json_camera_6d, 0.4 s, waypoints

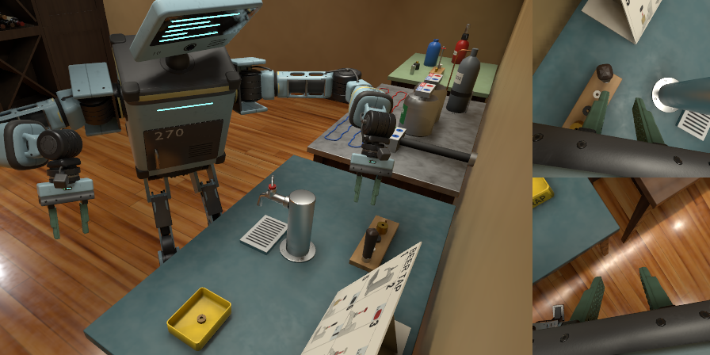R -470 128 856, 4 99 15, -79 12 -61, 50. L 275 60 989, -15 98 13, -97 -17 20, 34. Base. Camera 1533, 2 -84 -54
{"right": {"position": [-0.470, 0.128, 0.856], "rotation": [0.618, 0.092, -0.781, -0.785, 0.122, -0.607], "gripper": 0.050}, "left": {"position": [0.275, 0.060, 0.989], "rotation": [-0.215, 0.095, -0.972, -0.966, -0.169, 0.197], "gripper": 0.034}, "base": [0.000, 0.000, 0.000]}

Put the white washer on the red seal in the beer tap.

{"right": {"position": [-0.470, 0.128, 0.855], "rotation": [0.618, 0.092, -0.781, -0.785, 0.121, -0.607], "gripper": 0.050}, "left": {"position": [0.319, 0.173, 1.046], "rotation": [-0.123, 0.092, -0.988, -0.988, -0.108, 0.113], "gripper": 0.034}, "base": [0.000, 0.000, 0.000]}
